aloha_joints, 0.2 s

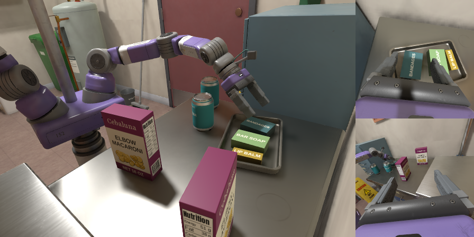R joints 33 -6 -20 120 69 77 52, 373 -339 273, 78 61 -18, 62 -79 0, 94. L joints 44 66 74 65 79 -49 28, 725 349 90, 73 6 -68, 8 -100 0, 82. Torso joints 95. Camera 1036 -208 413, -68 54 -50, 65 75 -9
[0.772, 1.154, 1.290, 1.134, 1.371, -0.861, 0.497, 0.87, 0.570, -0.103, -0.348, 2.092, 1.212, 1.339, 0.908, 1.00, 0.095]

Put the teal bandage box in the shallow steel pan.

[0.821, 1.054, 1.326, 1.255, 1.412, -0.915, 0.552, 0.87, 0.570, -0.103, -0.348, 2.092, 1.212, 1.338, 0.908, 1.00, 0.095]
